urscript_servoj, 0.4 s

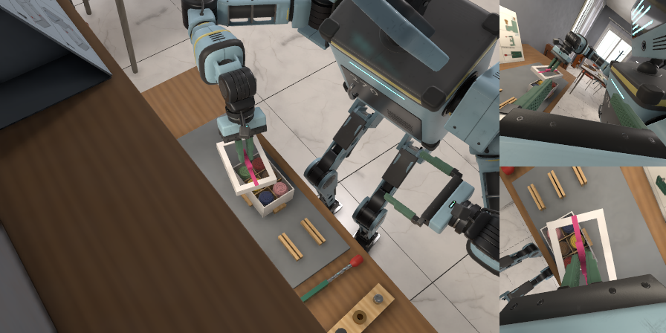R joints 119 47 -83 116 -89 77 4, 482 -135 145, 14 30 -95, 91 -42 0, 13. L joints 47 40 18 128 -50 82 -12, 354 220 310, -1 -100 -7, -94 -1 34, 110. Torso joints 378. Camera 1011 357 1232, -40 -36 -84, -70 71 3
servoj([2.0706, 0.8129, -1.4565, 2.0286, -1.5533, 1.3389, 0.0763]) # right
rq_move(225) # right
servoj([0.8203, 0.6963, 0.3069, 2.2316, -0.8749, 1.4230, -0.2107]) # left
rq_move(0) # left
set_torso([0.378])

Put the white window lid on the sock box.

servoj([2.0458, 0.7234, -1.4481, 2.0171, -1.5103, 1.3393, -0.0849]) # right
rq_move(255) # right
servoj([0.8095, 0.6918, 0.3076, 2.2305, -0.8786, 1.4266, -0.2177]) # left
set_torso([0.380])
